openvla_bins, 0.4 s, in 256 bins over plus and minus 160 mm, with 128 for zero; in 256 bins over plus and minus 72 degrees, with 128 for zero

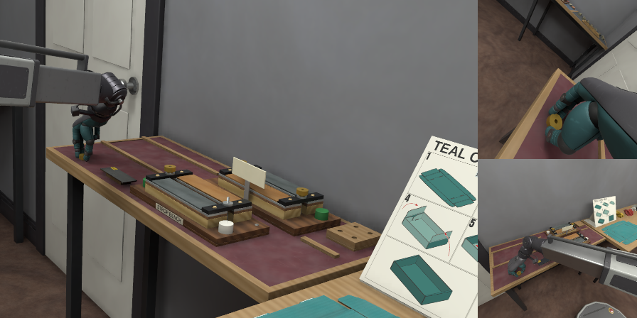R -423 -12 1737, -9 96 28, -62 -27 74, 18, tips 15 30 122, 24 61 123, 7 65 123, -8 28 64, -17 31 57. Base. Camera 527, 9 -96 -28

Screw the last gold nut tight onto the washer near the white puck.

139 109 112 128 126 127 8 129 130 127 128 127 128 128 127 128 128 129 127 128 128 128 128 128 128
